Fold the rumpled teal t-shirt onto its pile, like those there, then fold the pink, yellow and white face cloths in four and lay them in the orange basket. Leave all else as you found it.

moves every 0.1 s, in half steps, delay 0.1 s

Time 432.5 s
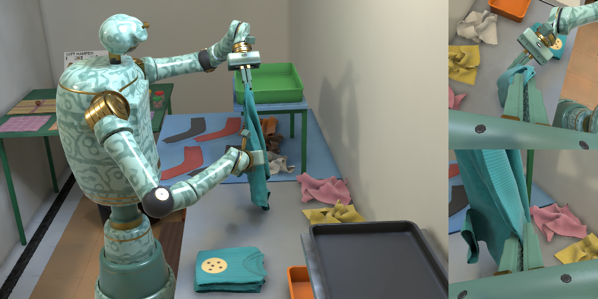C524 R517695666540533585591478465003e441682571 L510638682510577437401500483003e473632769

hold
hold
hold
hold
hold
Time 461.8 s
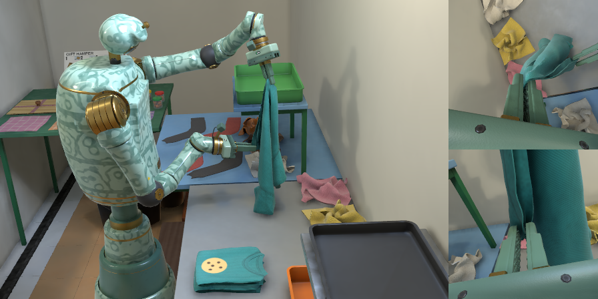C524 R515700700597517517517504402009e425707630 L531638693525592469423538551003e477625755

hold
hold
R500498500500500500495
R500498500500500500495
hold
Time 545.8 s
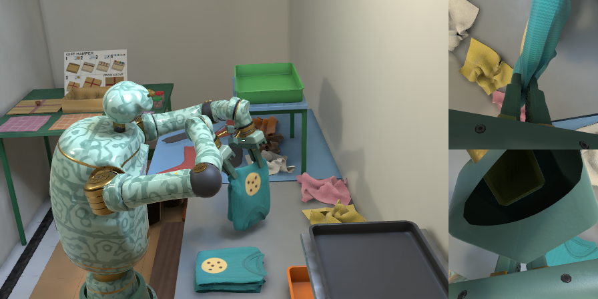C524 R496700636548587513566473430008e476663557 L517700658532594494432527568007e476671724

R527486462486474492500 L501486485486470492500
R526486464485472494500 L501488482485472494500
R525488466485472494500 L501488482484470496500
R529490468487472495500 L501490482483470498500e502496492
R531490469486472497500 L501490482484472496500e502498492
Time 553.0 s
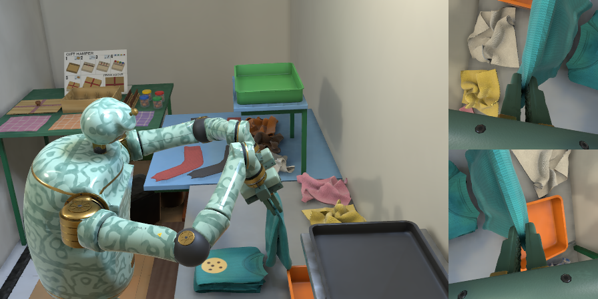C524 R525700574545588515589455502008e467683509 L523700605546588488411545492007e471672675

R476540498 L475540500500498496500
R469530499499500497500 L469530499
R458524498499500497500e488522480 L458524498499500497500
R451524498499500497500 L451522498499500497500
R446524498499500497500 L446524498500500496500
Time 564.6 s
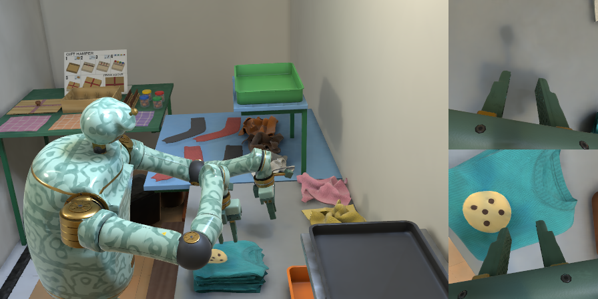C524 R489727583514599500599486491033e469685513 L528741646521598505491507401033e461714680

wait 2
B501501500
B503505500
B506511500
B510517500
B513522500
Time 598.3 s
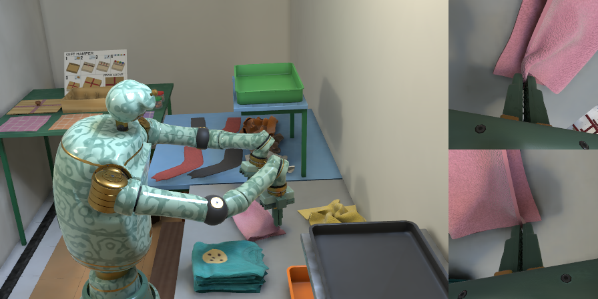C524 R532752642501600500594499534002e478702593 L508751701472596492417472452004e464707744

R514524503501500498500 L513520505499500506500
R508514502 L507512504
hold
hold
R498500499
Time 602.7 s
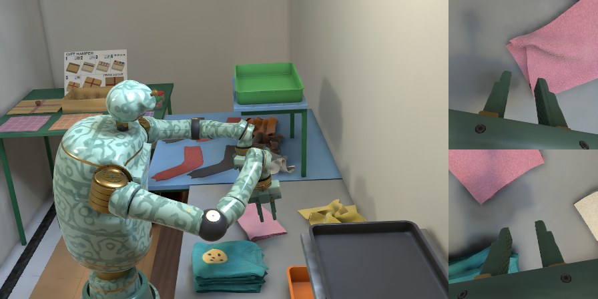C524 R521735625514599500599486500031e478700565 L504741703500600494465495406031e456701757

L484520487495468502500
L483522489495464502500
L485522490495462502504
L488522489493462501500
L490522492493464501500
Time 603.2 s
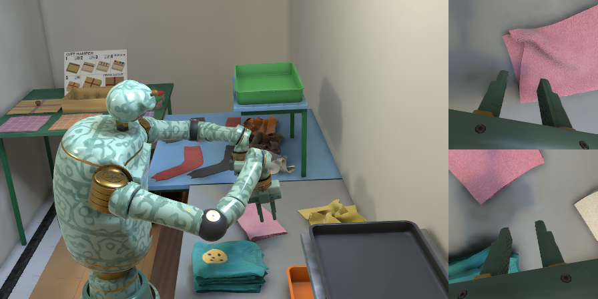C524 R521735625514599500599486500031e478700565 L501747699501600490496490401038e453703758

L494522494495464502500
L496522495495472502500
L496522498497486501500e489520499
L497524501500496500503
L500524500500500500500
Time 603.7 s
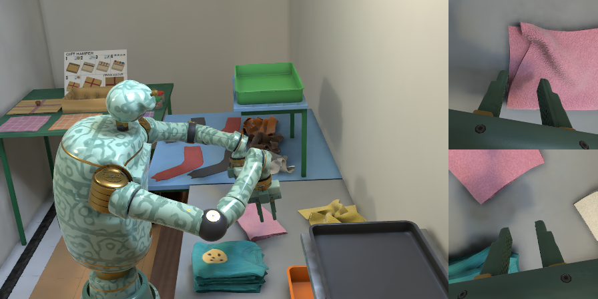C524 R521735625514599500599486500031e478700565 L500752698503599487519486403038e451706759

L500524500
L500524500
L498518499
hold
L498502499500500500497
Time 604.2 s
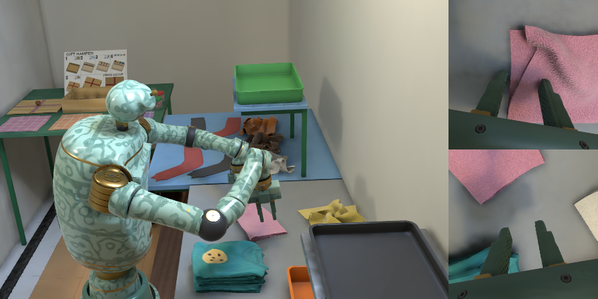C524 R521735625514599500599486500031e478700565 L500758698503599487519486403041e450710758

hold
hold
L499500502
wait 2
L500500496500500500494
L499500493500500500490
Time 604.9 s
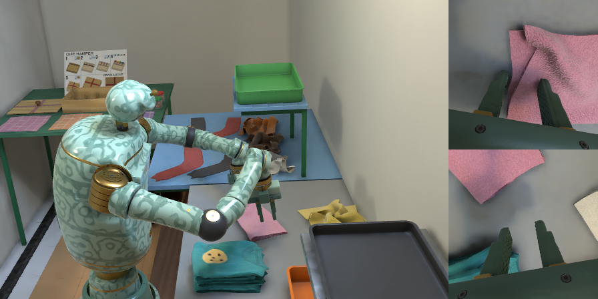C524 R521735625514599500599486500031e478700565 L500759698503599486519486403038e450710758

L500500491500500500490
L500502491500500500490
L501502494
L501502494500502500493
L499502493
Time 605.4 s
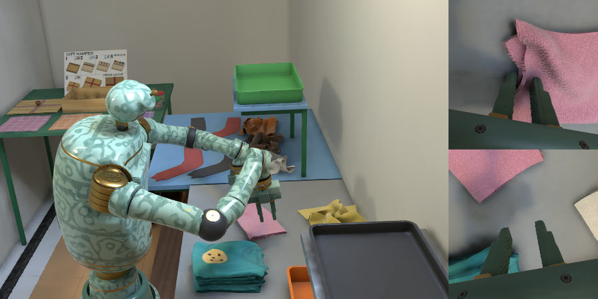C524 R521735625514599500599486500031e478700565 L500758697503599486519486403019e451710757

L498504495500500500495
hold
L499504497
hold
L499504497
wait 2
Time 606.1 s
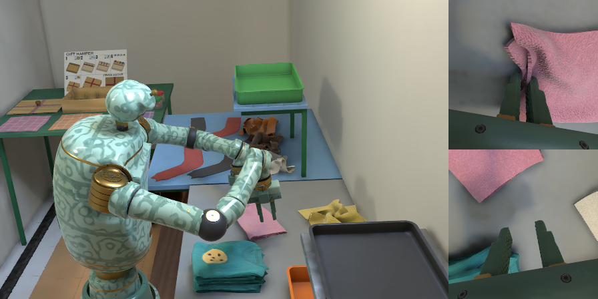C524 R521735625514599500599486500031e478700565 L501758696503599486519486403009e451710756

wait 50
R493496485503514499500 L501484494504498500500
R486492467504526500500 L504464489508498502500
R484490459504532500500 L506452481510498503500
R483492461504532500500 L506452481510498503500
R483492461504530502500 L509456480510498503500
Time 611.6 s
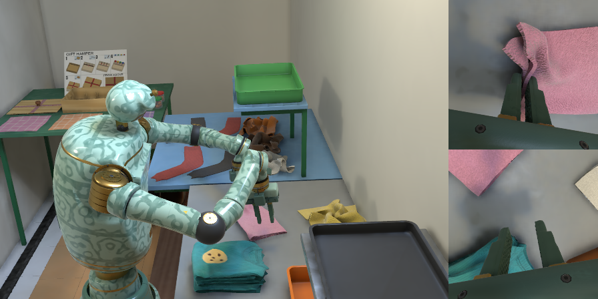C524 R519733618514599500597486481031e476698559 L502751693502600492521491403007e456706754

R484492459504530502500 L510460478510498503500
R485490460504530500500 L511462472510496503500
R486490458504528500500 L511464467509494500500
R485490457504528502500 L511464463509494500500
R485490456504528502500 L512466457508494502500
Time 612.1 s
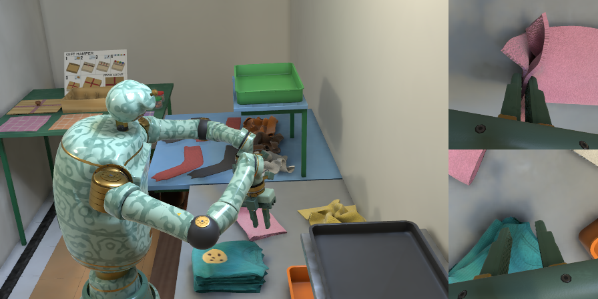C524 R515731607514599500588487455031e473694547 L505741686500600500524500403007e466697746

R487488457504528500500e479494463 L512468452508494502500
R488490459504530500500 L513472450509494500500
R489492462504530500500 L514478449507494499500e532476442
R490492465504528500500 L515486447507494499500e526486439
R488492468504524502500 L518500446507494499500
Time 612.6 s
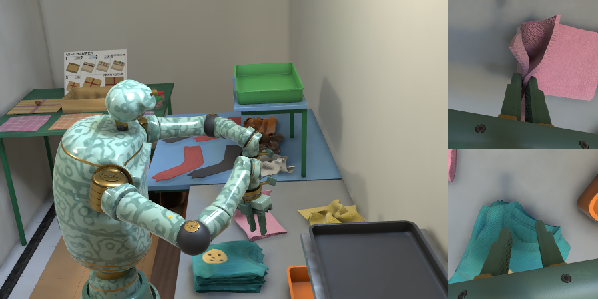C524 R512729596514599500571490430031e466691536 L509734671498600508530508405007e477688729

R487492470504524502500 L518510446509494500500
R488496473503524499500 L519522444509494500500
R491496475503522499500 L520528443507494499500
R494496478504522502500 L519532444507494499500
R495496484504522502500 L518532451507494499500
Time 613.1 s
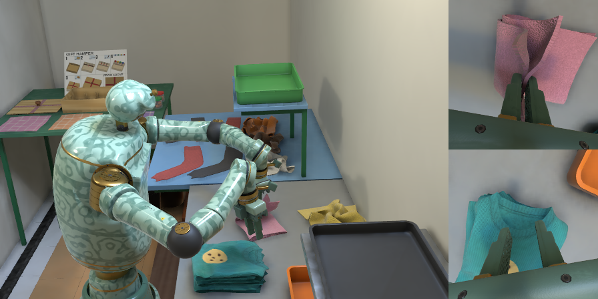C524 R509728589514599500556492417031e462689531 L514739657497599515535515408007e480688713

R497498489503520499500 L516532459505496498500
R497498494503518499500 L513532464
R497498496502516501500 L511532467502500496500
R499498497502514501500 L511532472504500497500e493526455
R499500497503514499500 L509534475
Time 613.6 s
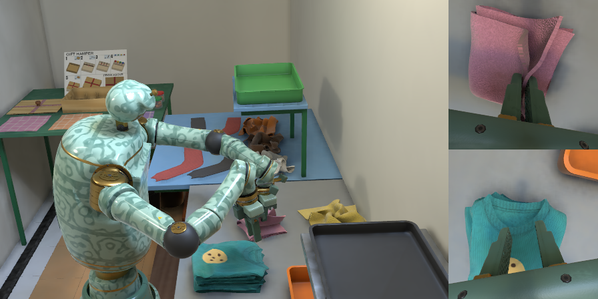C524 R509727587514599500541494409031e460687528 L518748647497598520537520409007e480692697

R499500497503514499500 L509532480501498498500
L504520489501498498500
R498498499500504500500
hold
hold
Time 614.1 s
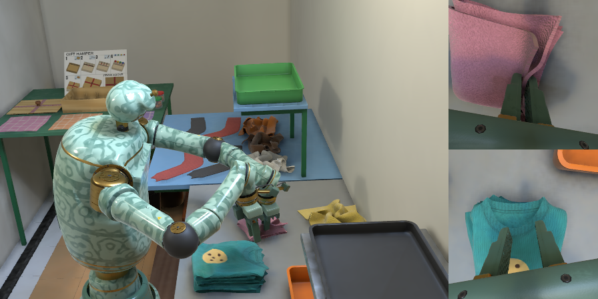C524 R509727586514599500533495406031e460687528 L520753643497598521538521410007e479696689

hold
hold
L499500502
hold
hold
L500500500
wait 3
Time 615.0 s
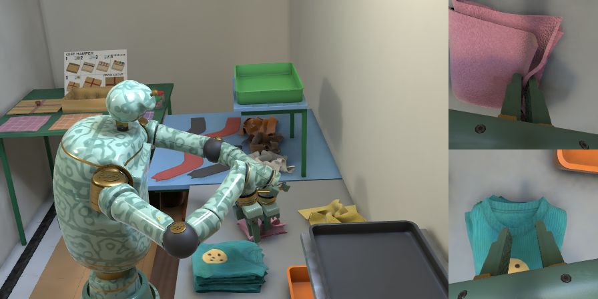C524 R509727586514599500533495406031e460687528 L520753643497598521538521410007e479696689

L499502497
L501502494
L501502494
L501502494500500500505
R499498502
L499500497500500500507
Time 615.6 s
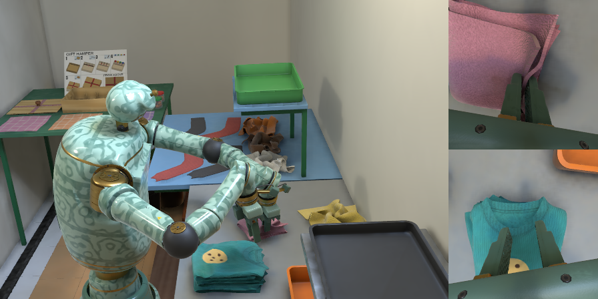C524 R509727586514599500533495406031e460687528 L520754642496598521538521410012e478696687

hold
L499498497501500498508
hold
hold
hold
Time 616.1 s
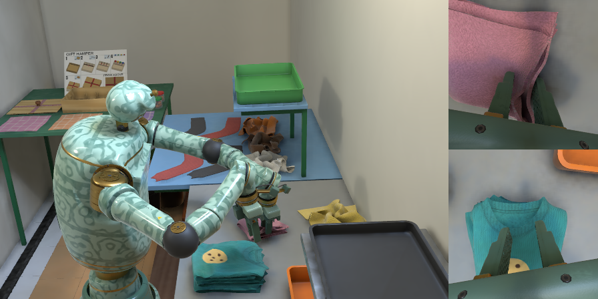C524 R509727586514599500533495406031e460687528 L520754641497598521538521410025e478696686

hold
L501496494500500500503
L502494488500500500506
L504488484
L504484484498500499500
L505470482496500500500
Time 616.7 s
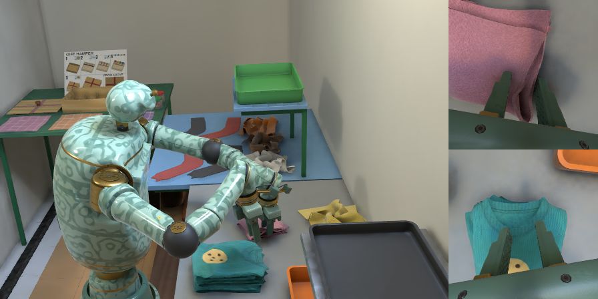C524 R509727586514599500533495406031e460687528 L521753639497598521538521410031e477695683

L505458478491500500500
L504450480491500500500
L503450486491500500500
L495456502490506492500
L481468519489512487500
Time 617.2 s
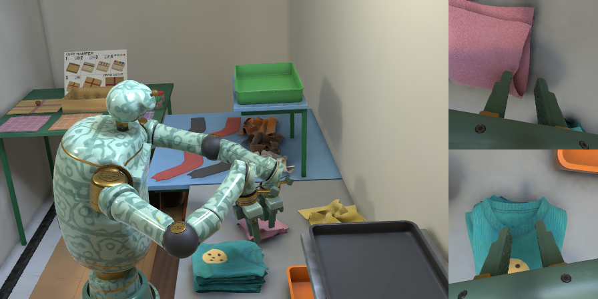C524 R509727586514599500533495406031e460687528 L523742634497599515538515409031e478689681

L465476540488514484500
L451480556488512484500
L445484563488514484500
L446490566490514485500
L452496567493518492500
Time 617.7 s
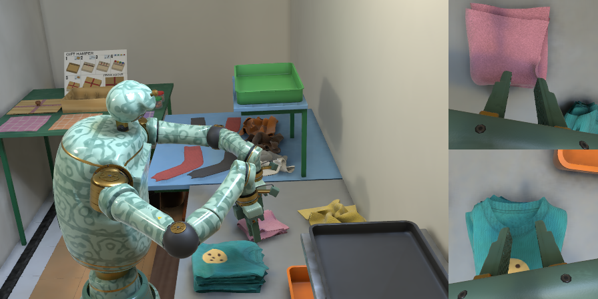C524 R509727586514599500533495406031e460687528 L513735645513599503528499404031e481691709

L456500567499524497500e477518583
L460500569502528501500e473518574
L460502569502528501500e469516574
L461502572502528501500e465514577
L463504576502528501500e458514577
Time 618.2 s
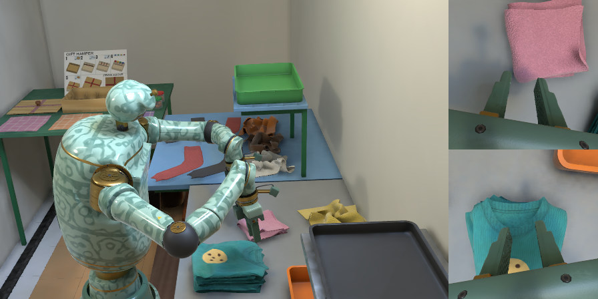C524 R509727586514599500533495406031e460687528 L502735663519598497507496400031e474695733

L464506578502526501500e451514578
L465504581502526501500e444512577
L465506586502528501500e435512576
L468508587503528499500e427510576
L469508590503526499500e419506574
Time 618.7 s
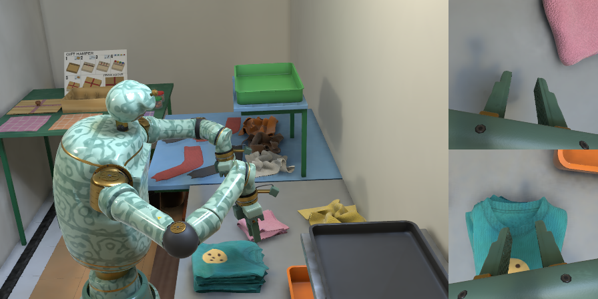C524 R509727586514599500533495406031e460687528 L492735684518598493481497402031e460699753

L472508585502524501500
L484506555500516500500
L493504521
hold
L500500500502500501500
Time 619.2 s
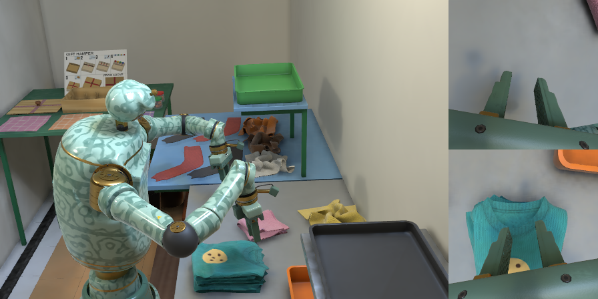C524 R509727586514599500533495406031e460687528 L487737700518598491465497406031e444699767

hold
R499498506500500500503
R500500541497498501500
R501502578496498503503
R502504597495498502500
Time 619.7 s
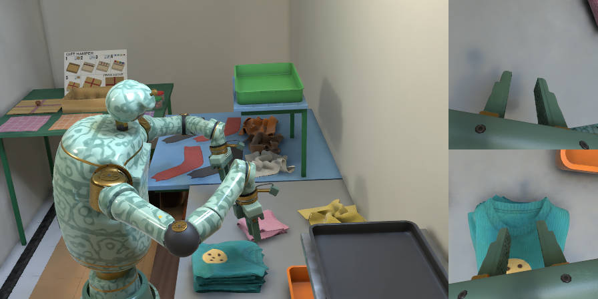C524 R509727589514599499533495406034e462686530 L487737700517598491465498406031e444699767

R502506597495496502500e552498576
R501508590496496503500e546502578 L498498499
R500510587496498503504e540500577
R500510584496498500500e533498577
R501512582496496500500e527500576
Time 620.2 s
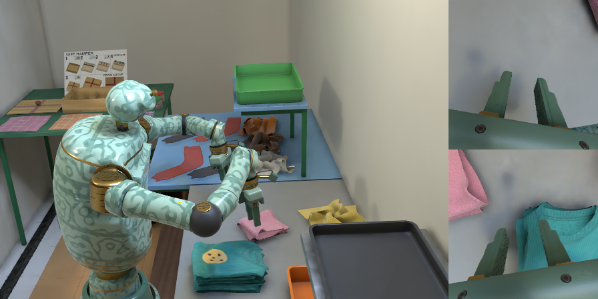C524 R510729614511599495536491407040e476685551 L487737700517598491465498406031e444699767

R501512578497496501500e522502576
R503516574496496503504e518506576
R502516572e514506574
R502518567496498500500e509508571
R502520563496498500500
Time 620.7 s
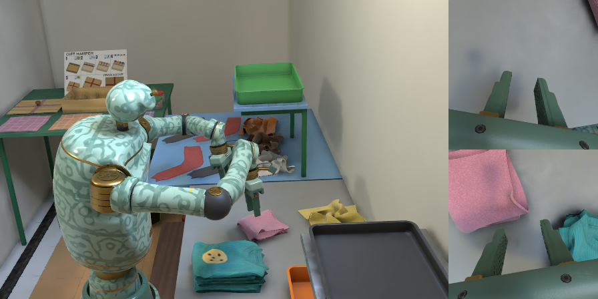C524 R510734635510599491539487409044e482686572 L487737700517598491465498406031e444699767

R501524560496498500500
R502530558496498500500
R503536557495500502503
R503540552495500502500
R503542549496498500500
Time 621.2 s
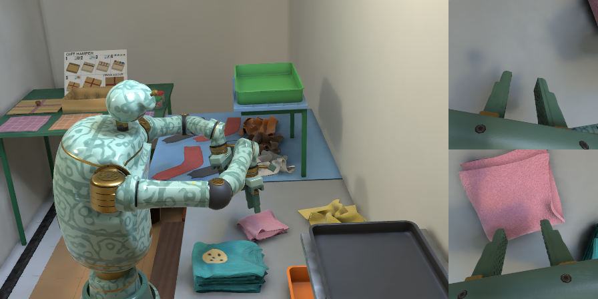C524 R511741651509598485540483410046e481689591 L487737700517598491465498406031e444699767

R503546545496498500500
R503546540
R501530523498500499500
R501510507
hold
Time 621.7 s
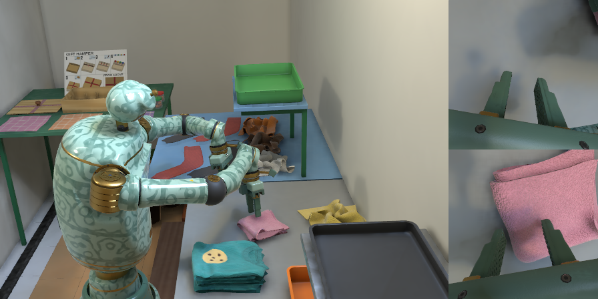C524 R512752662508598481541479411047e477694607 L487737700517598491465498406031e444699767

hold
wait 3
R500500500
hold
hold
R500498500
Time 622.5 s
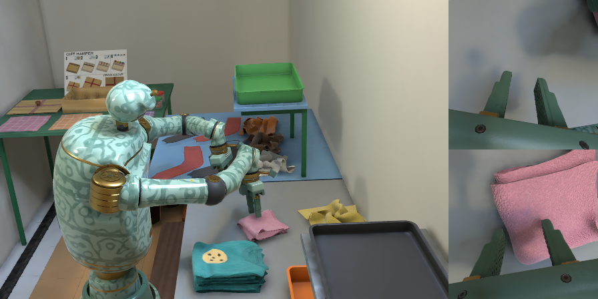C524 R512752662509598481541479411047e477694607 L487737700517598491465498406031e444699767

hold
R500504500
R498514499
R498522499
R500524500
R500524500
R498524499
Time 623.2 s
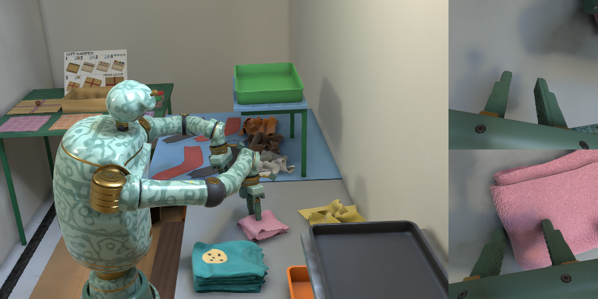C524 R512756662509598481541479411047e476697607 L487737700517598491465498406031e444699767

R498518499
hold
hold
hold
R501506494500500500492
R503506490502500501484
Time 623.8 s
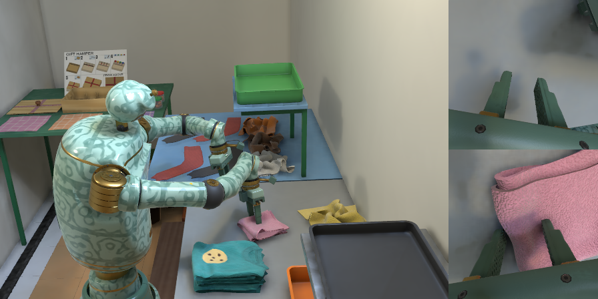C524 R512759663509598481541479411047e476698608 L487737700517598491465498406031e444699767

R504506489
R503508490501500503490
R503508490
R504510489500500500490
R504510489
